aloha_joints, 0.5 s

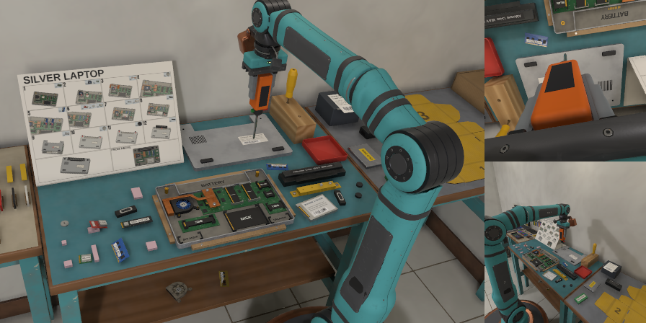R joints 1 -7 96 0 91 2, 587 -4 259, 0 0 -100, 5 100 0, 42. Camera -431 733 994, 65 -45 -62, -50 -86 11
[0.010, -0.115, 1.678, 0.004, 1.580, 0.041, 0.38]

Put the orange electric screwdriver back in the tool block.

[0.227, -0.008, 1.565, -0.001, 1.578, -0.142, 0.22]
